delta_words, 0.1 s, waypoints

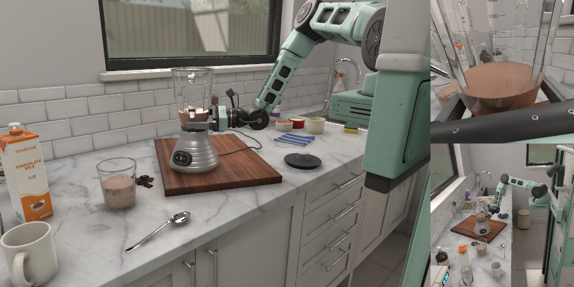R -81 226 954, -100 0 -2, -2 -17 99, 105. Camera 422, 0 31 95, 100 0 0

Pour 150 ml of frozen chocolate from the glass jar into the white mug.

R up 40 near 10 tipaway 0 close 10
